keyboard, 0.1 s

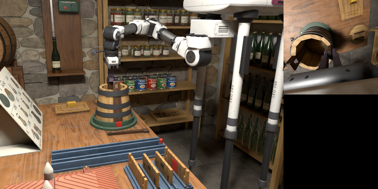R -151 295 1255, -5 99 14, -34 -15 93, 13. Base. Camera 502, 0 29 96, 100 -2 0

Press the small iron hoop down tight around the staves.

> a1 f4 w1 x1
